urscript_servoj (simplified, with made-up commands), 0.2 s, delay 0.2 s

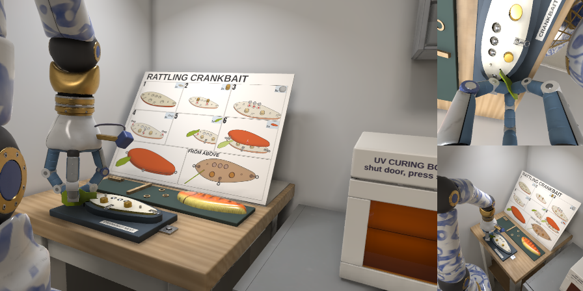R joints 10 6 1 131 4 42 -137, 381 -39 30, 3 5 -100, -57 82 2, 2, tips 0 -9 132, 8 5 133, -7 3 133. Torso joints 449. Camera -202 -135 229, 95 -26 -18, -26 -97 4
servoj([0.1825, 0.0973, 0.0237, 2.2863, 0.0714, 0.7375, -2.3889])
rq_move(251)
set_thumb([0.000, -0.009, 0.132])
set_index([0.008, 0.005, 0.133])
set_middle([-0.007, 0.003, 0.133])
set_torso([0.449])

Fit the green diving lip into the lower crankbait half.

servoj([0.1831, 0.1028, 0.0236, 2.2940, 0.0721, 0.7246, -2.3907])
rq_move(255)
set_thumb([0.000, -0.008, 0.131])
set_index([0.004, 0.003, 0.131])
set_middle([-0.004, 0.004, 0.132])
